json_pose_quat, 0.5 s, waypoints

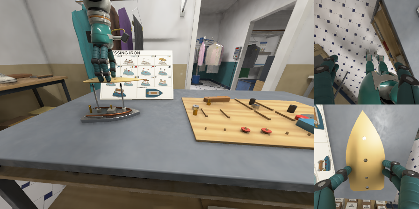R 541 -270 161, -1 1 -100, -67 74 1, 71, tips 0 -44 146, 12 44 147, -12 44 147. L 338 155 308, 0 0 -100, 0 -100 0, 126, tips 0 75 145, 12 -74 147, -12 -74 147. Base. Head -52 23. Camera 165 -73 211, 57 -72 -39, -78 -62 0
{"right": {"position": [0.541, -0.270, 0.161], "rotation": [0.003, 0.361, -0.933, -0.004], "gripper": 0.071, "thumb": [0.000, -0.044, 0.146], "index": [0.012, 0.044, 0.147], "middle": [-0.012, 0.044, 0.147]}, "left": {"position": [0.338, 0.155, 0.308], "rotation": [0.002, 1.000, 0.000, -0.001], "gripper": 0.126, "thumb": [0.000, 0.075, 0.145], "index": [0.012, -0.074, 0.147], "middle": [-0.012, -0.074, 0.147]}, "base": [0.000, 0.000, 0.000], "head": [-0.901, 0.401]}

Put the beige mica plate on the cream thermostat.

{"right": {"position": [0.564, -0.247, 0.153], "rotation": [-0.002, 0.364, -0.931, -0.005], "gripper": 0.056, "thumb": [0.000, -0.021, 0.142], "index": [0.012, 0.026, 0.145], "middle": [-0.012, 0.026, 0.145]}, "head": [-0.899, 0.400]}
